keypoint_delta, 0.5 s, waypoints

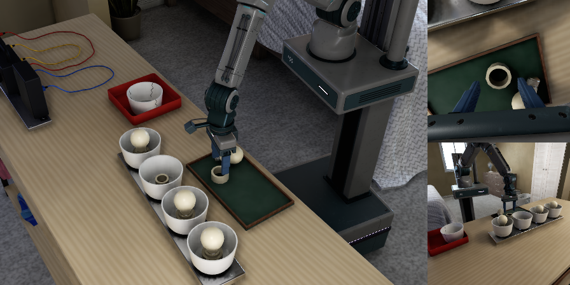R 19 1019 1099, -1 100 -1, -35 0 94, 64. Camera 1087, 0 65 76, 100 0 0

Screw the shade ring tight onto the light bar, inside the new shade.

R501542500499501499499501500
